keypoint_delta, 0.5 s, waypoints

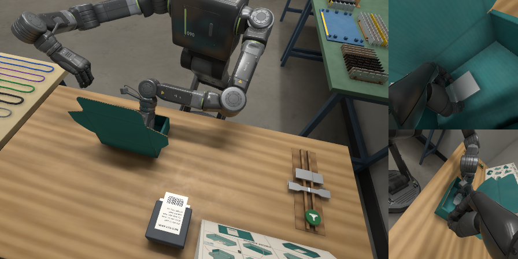R -381 565 610, 0 100 0, 97 0 -24, 0, tips 13 40 123, 22 49 125, 4 50 125, -12 51 122, -28 53 109. L -176 744 468, 0 100 0, 26 0 97, 30, tips 16 -15 124, 15 -73 125, 6 -45 62, -10 -43 56, -22 -42 51. Base. Camera 762, 4 82 57, 100 -5 0

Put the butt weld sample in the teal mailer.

R500500500500500500500500500t500504499i500502500m500500500r500500500l500500500 L500501500501500505499500496t500501500i500498500m500500500r500500500l500500500 B500500500
